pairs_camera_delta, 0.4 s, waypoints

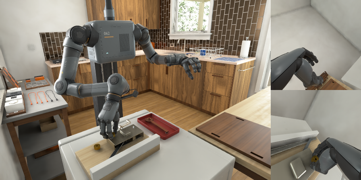R -98 185 694, 6 95 32, -43 31 -85, 19, tips 17 28 123, 25 63 125, 6 64 125, -14 43 57. L 320 -90 895, 18 85 -49, -10 51 85, 48, tips 17 -15 124, 26 -79 125, 6 -79 125, -13 -40 66. Camera 482, -4 -94 -33

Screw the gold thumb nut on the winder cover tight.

R: position x=+0 y=-2 z=+0 rotation rx=+0.0 ry=+2.1 rz=+0.8 grip=+2 thumb thumb_x=+0 thumb_y=-2 thumb_z=+0 index index_x=+0 index_y=+1 index_z=+0 middle middle_x=+0 middle_y=+2 middle_z=+0 ring ring_x=+0 ring_y=-2 ring_z=+1 | L: position x=+0 y=+0 z=+0 rotation rx=+0.3 ry=+0.3 rz=+0.1 thumb thumb_x=+0 thumb_y=+0 thumb_z=+0 index index_x=+0 index_y=+0 index_z=+0 middle middle_x=+0 middle_y=+0 middle_z=+0 ring ring_x=+0 ring_y=+0 ring_z=-1
